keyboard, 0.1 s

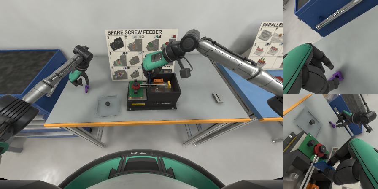R 36 340 359, -4 96 29, -100 -4 -2, 0, tips 15 39 124, 16 53 126, 6 45 64, -10 42 57, -22 41 52. L -361 475 436, 8 100 2, 98 -8 20, 11, tips 15 -28 124, 15 -66 126, 6 -43 74, -10 -40 66, -21 -39 60. Base. Head 0 52. Camera 1413, 0 80 59, 100 0 0

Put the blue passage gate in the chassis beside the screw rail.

R> a1 s1 k1 e1 j2 L> x1
